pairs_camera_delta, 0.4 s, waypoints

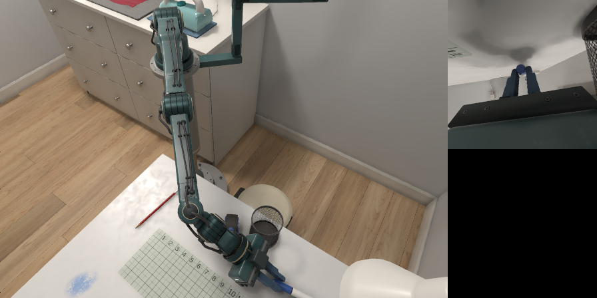R 130 324 704, 72 66 21, 45 -67 59, 16. Camera 789, -1 -63 -78

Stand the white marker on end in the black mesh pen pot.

position x=-4 y=-65 z=-65 rotation rx=-11.8 ry=-18.8 rz=+3.5 grip=-15
